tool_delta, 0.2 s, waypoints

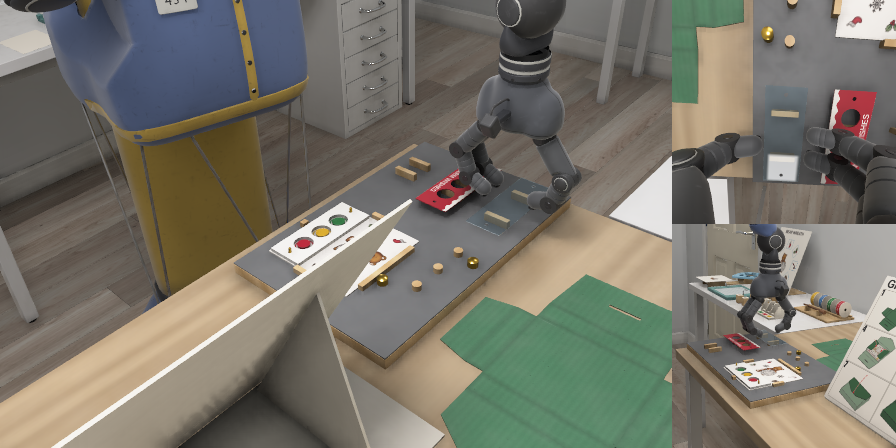R 202 535 782, 0 100 1, -72 0 69, 49, tips 0 -36 159, 15 35 160, -15 35 160. Base. Camera 579, -4 59 81, 100 7 0

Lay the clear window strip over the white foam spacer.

R503500504500500500499t500501500i500500500m500500500 B500500500
